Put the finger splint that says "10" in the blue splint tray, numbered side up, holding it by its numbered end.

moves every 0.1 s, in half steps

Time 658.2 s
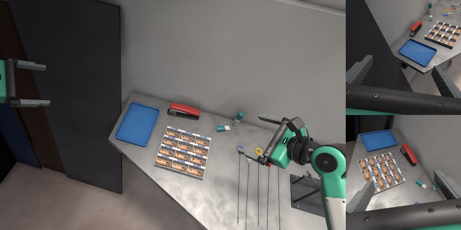C554 R572635335450559563554465576110e609641217 L418635368577548541530529409110e333684315

R498498499 L498498499
R498492499 L498494499
R499478498e499484504 L499480498e502482501
R499462498e501464502 L499462498e502464499
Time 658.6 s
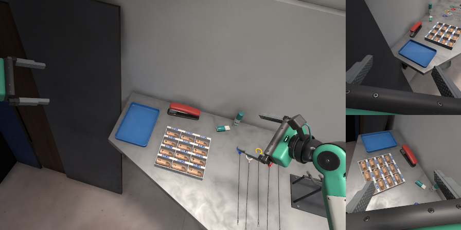C554 R572632336450559563554465576110e609640217 L418632368577548541530529409110e333683315

R499450496e501454504 L497448497e500452500
R497444497e500456508 L497446497e501450504
R498444499e500458508 L498446499e502450506
R498454499e499458504 L499456498e502456501
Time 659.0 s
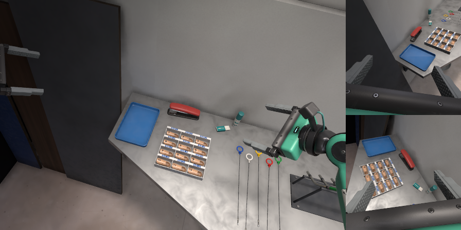C554 R572621335450559563554465576110e609630217 L418621368577548541530529409110e333672316

R499470498e499462498 L499470498e500468494
hold
hold
hold
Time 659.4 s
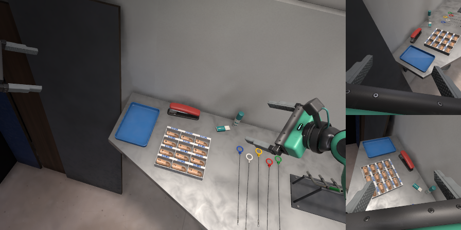C554 R572619335450559563554465576110e609625216 L418619368577548541530529409110e333668314

hold
hold
R491506496498506501493 L520508489499504502495
R485518498495512503481 L544522480496508507487
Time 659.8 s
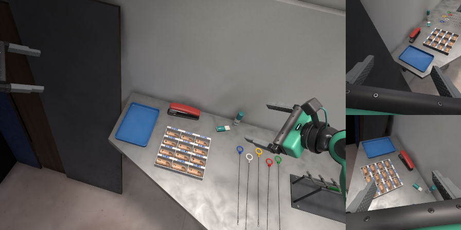C554 R571620335451560564557466575093e609625216 L421620367578550539528529408097e334668315

R481532499493518504500 L568536474493510512500
R479540499491522504488 L579542471491512515493
R477542498489524507500 L587546469492514517500e557504537
R475542498489522507488 L587546469491516515492e565506537
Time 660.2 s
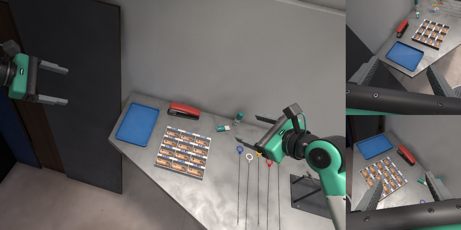C554 R566629336459562566569474567070e609624213 L439629361575560529516526405082e342668322

R473544499489522505500 L586548467491516515500e564508533
R473546501489524505488 L585550468491514515492e566506530
R473546501491524506500 L585550468491514515500e569506527
R473546499491522506489 L579546469491514515493e568506524
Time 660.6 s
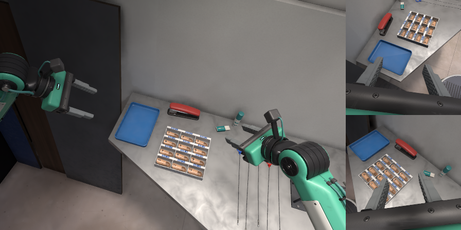C554 R561639336467566568581482556046e609625213 L457641355570569517504520402067e356670328

R479536499493516504500 L560536476494510510500
R484522500494510502500 L535522485497506505500
R480514501e491556529 L522516488497504505500
R482514501498506501500e479610537 L520514491497504505500
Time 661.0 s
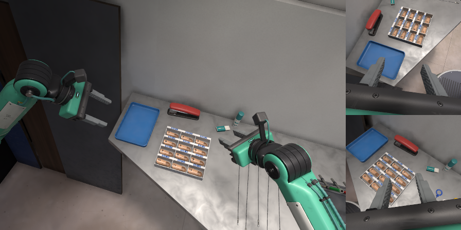C554 R558643337471568568584485552044e608630216 L465645352567573512499517401067e364670330

R486518502496506501500e458654554 L524516490497504505500
R492518500496508501488e431680570 L526516489497504503492
R489528497495514503500e407682578 L538526486497506505500
R481544497491518504500e384670580 L555536480496510509500
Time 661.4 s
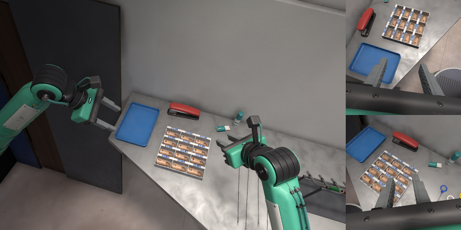C554 R556649336475569568589489545032e595665228 L473651350564576507493514401059e370671331

R471554501489520505488e370648581 L568546474493510512493
R466562503489522505500e365626568 L573554471493512512500
R464568503489522505491e374600549 L575560472493512512494
R464568505490520503500e390576529 L575560472493512512500
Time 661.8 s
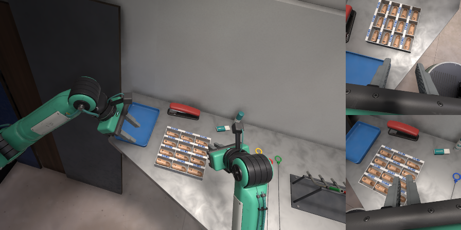C554 R550663337482573566595496531011e569692240 L489663345557582497484507402046e383673332

R464568505492518502496e404558513 L573564473494510510493
R464568505492516502500e419546498 L570566474494508510500
R467568507494512502495e420542494 L566572475494508510495
R469568508496510501500e410542495 L560576478496508507500
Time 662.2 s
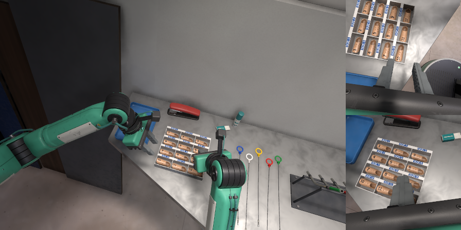C554 R544678339487576564598499521000e550703240 L504678340550586489477501403034e396675330

R473562507496506501500e404538496 L549572483497506505500
R477548506e415528499 L534560487
R487528505500502500500e443514503 L516536492
Re471508501 L505518497
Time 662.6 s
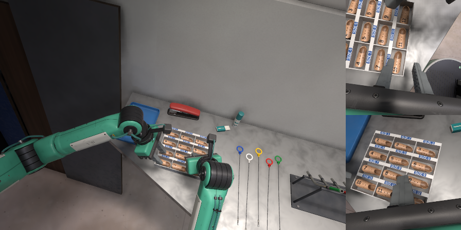C554 R540687340488577563598500518000e533709239 L511690337548587487475500403034e402678327

R496500499
L498498499
hold
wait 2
R498496499 L496496499
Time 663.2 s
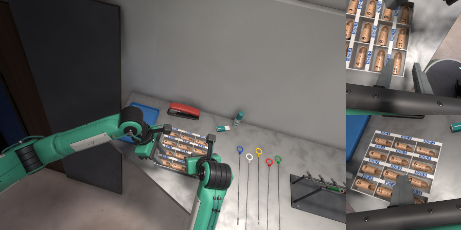C554 R540687340489577563598500518000e532709239 L511690337549587488475500403034e402679326

R497494497
hold
hold
hold
R496520499e476506496 L499504498
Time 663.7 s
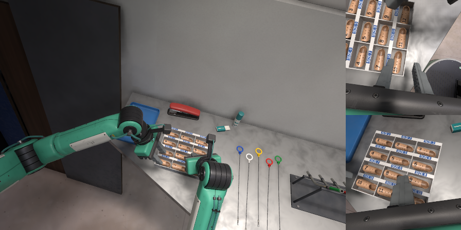C554 R540687340489577563598500518000e532709240 L511690338549587488475500403034e401679327

R494540500500498500500e451512488 L499510498
R493550498e452512482 L501518496
R495546497e458510482 L501522498
R497536497e460508490 L503526497
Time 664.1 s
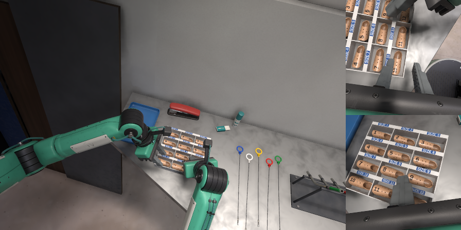C554 R540695340488577563598500519000e523711236 L511693337548587487475500403034e401680325

R498524499e467504498 L503524497
R498516499e481502499 L503522497
R498514499 L503522497500498500500
R498516499 L504520499
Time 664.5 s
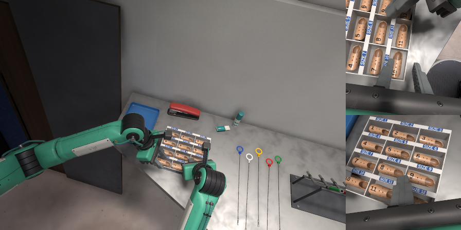C554 R539699340488576564598499519000e518712235 L512699337549587488475500403034e401682324

R498518499 L502514499
R498520499
hold
hold
hold
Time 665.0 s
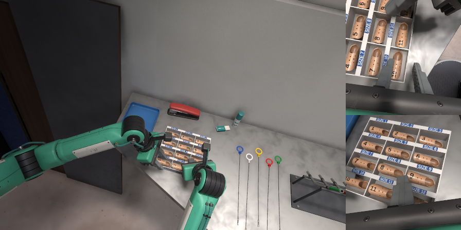C554 R539699340489575565598499519000e517712235 L512701337549587488476500403034e401682323

hold
L502500501
hold
L502498499
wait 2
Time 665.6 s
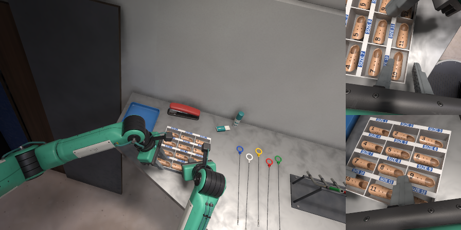C554 R539699340488575565598499519000e517712235 L513701337549587488476500403034e401682323

L500504500
L502510499500502500500
L502512499
L502508499
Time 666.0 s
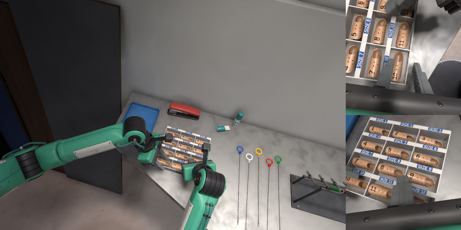C554 R539699340488575565598499519000e517712235 L513702337548587488475500403034e401683323

L499504496
L498502492
L497500490
L498500492
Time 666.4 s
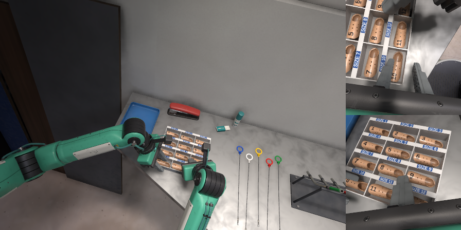C554 R539699340488575565598499519000e517712235 L513703336549587488475500403034e401683323

L499500498
L499500504500500500497
L498500509
L497500511
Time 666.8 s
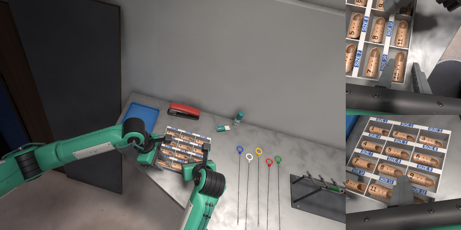C554 R539699340488575565598499519000e517712235 L512703337549587488475500403031e401683323

L496500509
L495500505502500499496
L495502503
L497504503504500499500
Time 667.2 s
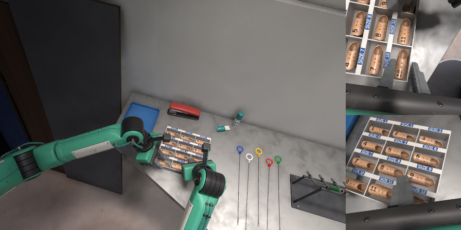C554 R539699340488575565598499519000e517712235 L512703338549587488475501403027e400683323

hold
hold
L501500498
hold
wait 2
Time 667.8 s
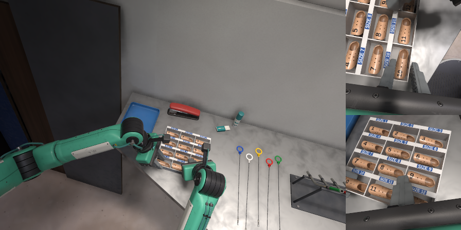C554 R539699340488575565598499519000e517712235 L511704338549587490475502403027e399683323

L500498500496500501497
L500498500494500502500
L500498500494500502497
L500500500494500502500
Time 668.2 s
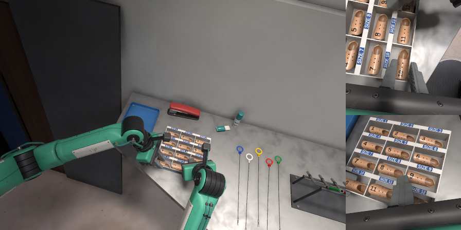C554 R539699340488575565598499519000e517712235 L511704338548586487475499403023e400683323

L500498500494500502500
L500498500494500502500
L500500500
L500500500500500500496
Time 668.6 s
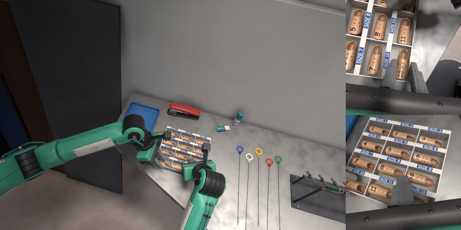C554 R539699340488575565598499519000e517712235 L511704338548586484475495403023e401683323

hold
L500502500
L500504500498498501500
L500506500498498501509
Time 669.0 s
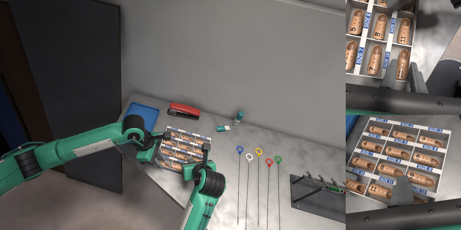C554 R539699340489575565598499519000e517712235 L511704338548586484475496403023e400683323

L500508500
L500508500498500501500
L500510500497500503509
L500510500495500503500
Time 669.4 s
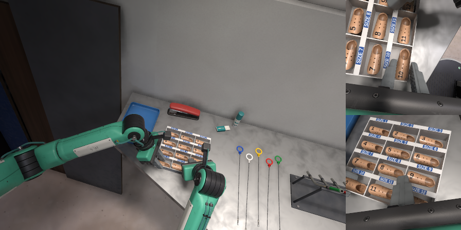C554 R539699340489575565598499519000e517712235 L511704338548586483475495403025e401683323

L499510498492500502509
L499510498492500502500
L499510496493500504509
L499510496493500504500
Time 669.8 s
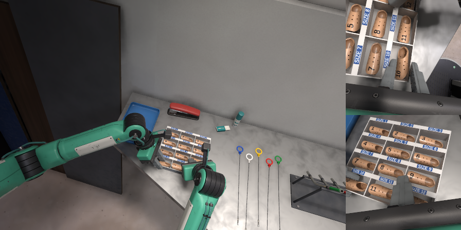C554 R539699340488575565598499519000e517712235 L511706338546586478475489404025e401683323

hold
L502500499498500501497
L502500499500500500496
hold
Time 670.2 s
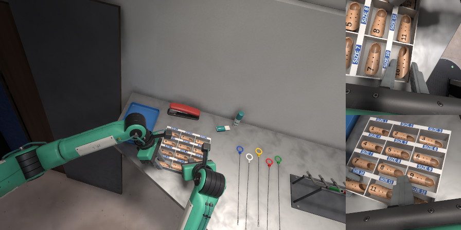C554 R539699340489575565598499519000e517712235 L511706338546586477475488404024e402683323

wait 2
L500496500498500501509
L500492500496500501500
L500490500492500502500e510500499
L502488499492500502500
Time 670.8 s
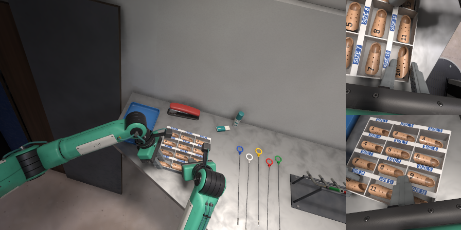C554 R539699340488575565598499519000e517712235 L511705338545586476475486404025e403683323

L502488499490500503500
L500486500490500501500
L500488500
L500492500496500501500
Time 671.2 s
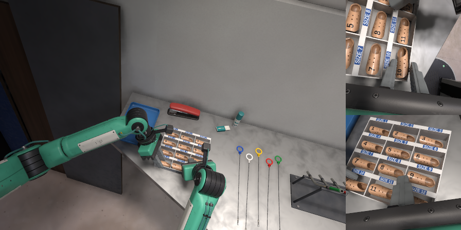C554 R539699340488575565598499519000e517712235 L511703338544584470475479405024e404682323

L500496500
L500498500498500501500
L500498500
L500496500
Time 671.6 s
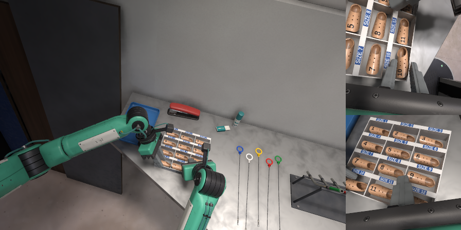C554 R539699340488575565598499519000e517712235 L511703338544584469476478406024e405681324

hold
L500498500500500500497
L499498498500500500496
L500496500
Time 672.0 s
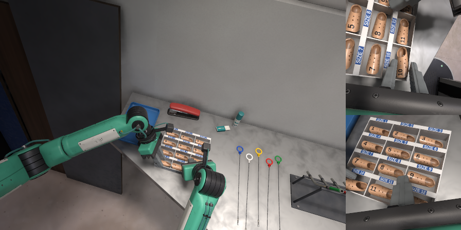C554 R539699340488575565598499519000e517712235 L511702338544584469476478406023e405681324

hold
L499498498498500501496
L499496498500500500509
hold
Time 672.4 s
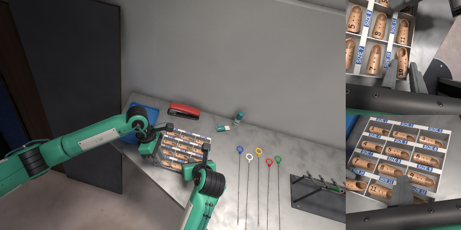C554 R539699340488575565598499519000e517712235 L511702338544584469476478406022e405681324

hold
L500498500
L500496500
hold
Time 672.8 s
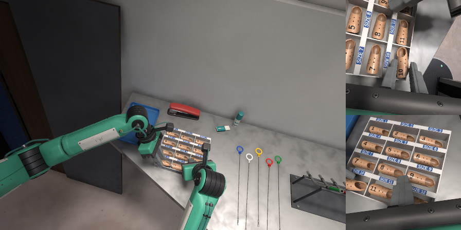C554 R539699340488575565598499519000e517712235 L511701338544584469476478406022e405681324

L500496500
L500496500
hold
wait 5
L499502498
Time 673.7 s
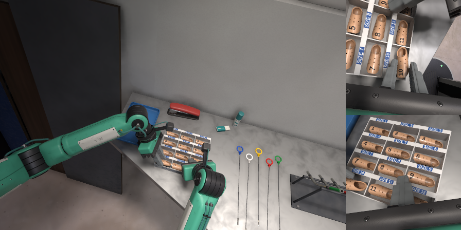C554 R539699340488575565598499519000e517712235 L511700338544584469476478406022e405681324

hold
hold
hold
L500494500
L500490500
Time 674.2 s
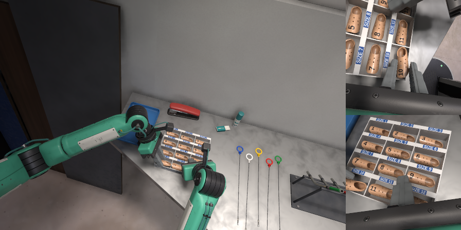C554 R539699340488575565598499519000e517712235 L511701338544584469476478406022e405681324

L500486500
L500484500
L500478500
L498474501
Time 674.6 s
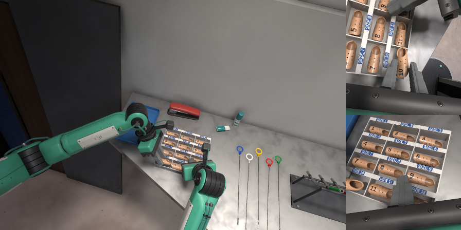C554 R539699340488575565598499519000e517712235 L511697338544584469476478406022e405679325

L496472501
L494472502502500499500
L496480501
hold
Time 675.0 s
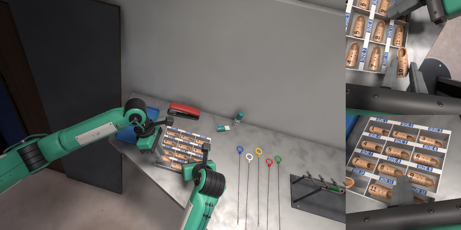C554 R539699340488575565598499519000e517712235 L511692339544584470476479405022e405677327

hold
hold
R499504498 L492500517506492500500
R503488495 L484500535515486502500e484500502
